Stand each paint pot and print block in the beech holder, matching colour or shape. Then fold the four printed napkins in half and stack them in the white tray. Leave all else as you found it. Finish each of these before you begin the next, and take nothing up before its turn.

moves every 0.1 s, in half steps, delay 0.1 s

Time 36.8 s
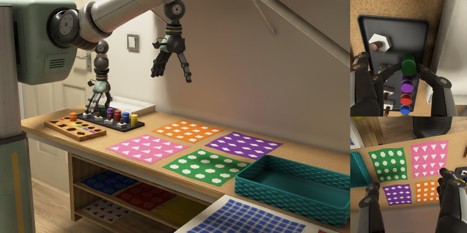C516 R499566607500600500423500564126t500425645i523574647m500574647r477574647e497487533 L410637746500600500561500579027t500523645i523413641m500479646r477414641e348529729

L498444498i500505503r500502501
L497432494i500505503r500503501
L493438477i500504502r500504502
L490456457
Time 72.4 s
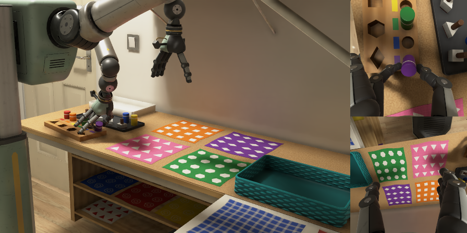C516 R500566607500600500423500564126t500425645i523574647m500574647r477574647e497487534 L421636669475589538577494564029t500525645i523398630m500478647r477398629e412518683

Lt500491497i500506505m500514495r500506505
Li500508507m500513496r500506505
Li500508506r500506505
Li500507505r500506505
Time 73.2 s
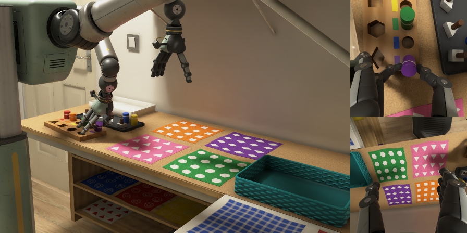C516 R500566607500600500423500564126t500425645i523574647m500574647r477574647e497487534 L421636669475589538577494564027t500524645i523413641m500479646r477410639e412518683

Lr500507504
hold
Lr500504502
hold
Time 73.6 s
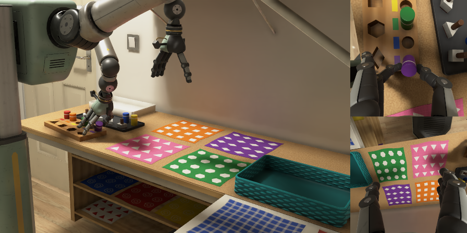C516 R500566607500600500423500564126t500425645i523574647m500574647r477574647e497487534 L421636669475589538577494564027t500524645i523416643m500479646r477418643e412518683

Lr500503501
hold
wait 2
L496496501495500497500
L494494503491500495500
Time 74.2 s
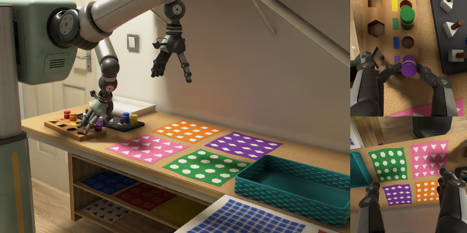C516 R500566607500600500423500564126t500425645i523574647m500574647r477574647e497487534 L421636669476589537577494564027t500524645i523416643m500479646r477422645e412518683

L495494505489500494500
L495492505486502490500
L495492505484500490500
L493492505484500490500
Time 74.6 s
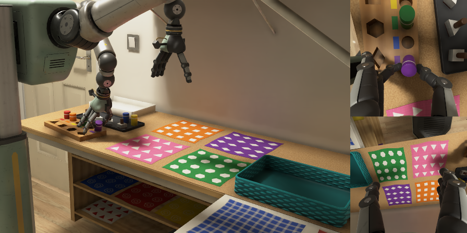C516 R499566607500600500423500564126t500425645i523574647m500574647r477574647e497487534 L420634670481594529577495564027t500524645i523416643m500479646r477422645e407515691

L493492505484500490500
L495492505484500490500
L495492505482500490500
L493492507482500490500
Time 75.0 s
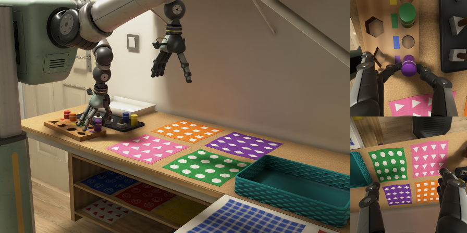C516 R499566607500600500423500564126t500425645i523574647m500574647r477574647e497487534 L420633671488598518577497564027t500524645i523416643m500479646r477422645e399512701

L493494507484500490500
L493494505484500490500
L495496505486500490500
L495496505487500492500
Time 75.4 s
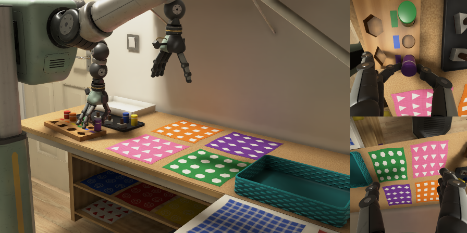C516 R499566607500600500423500564126t500425645i523574647m500574647r477574647e497487534 L419632672496600506576499565027t500524645i523416643m500479646r477422645e389511710

L494498503489500494500
L496498503
L496498501498500498500
hold
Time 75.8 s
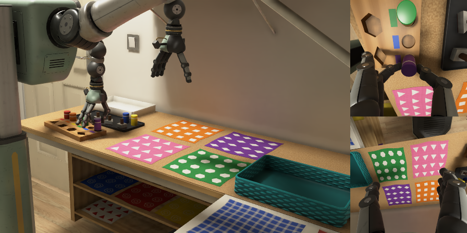C516 R499566607500600500423500564126t500425645i523574647m500574647r477574647e497487534 L418632673500600500577500564027t500524645i523416643m500479646r477422645e382512715

hold
hold
L498500500
L500502500
L500502498
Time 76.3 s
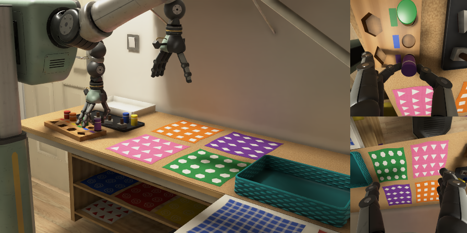C516 R500566607500600500423500564126t500425645i523574647m500574647r477574647e497487534 L418632673500600499576500564027t500524645i523416643m500479646r477422645e381512716

hold
L498500498
hold
hold
hold
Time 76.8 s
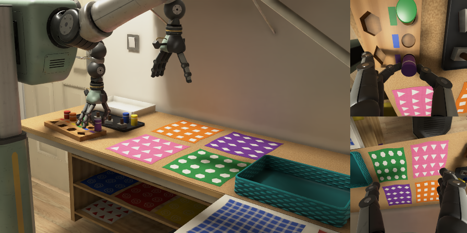C516 R499566607500600500423500564126t500425645i523574647m500574647r477574647e497487534 L419633672500600500576500564027t500524645i523416643m500479646r477422645e382512715

hold
L498500500
hold
L498502500
hold
L496504501
L496506499
